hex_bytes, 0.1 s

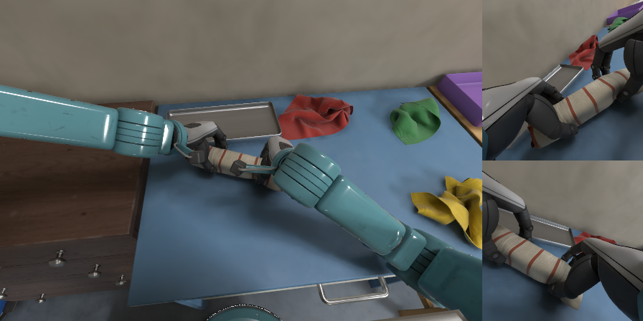R 49 436 289, -28 95 12, 29 -4 96, 28, tips 15 18 125, 21 72 125, 4 51 126. L -55 436 320, 30 95 -6, -31 3 -95, 39, tips 15 -16 125, 21 -71 126, 4 -69 126. Base. Head -6 54. Camera 1261, 0 81 58, 100 0 0

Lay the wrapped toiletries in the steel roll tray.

8148057DA8078037E5DCC80080080080080080080080080080C8037CF80A7FF7E4BF78007F28028018137FA7FD80C807800800800800800
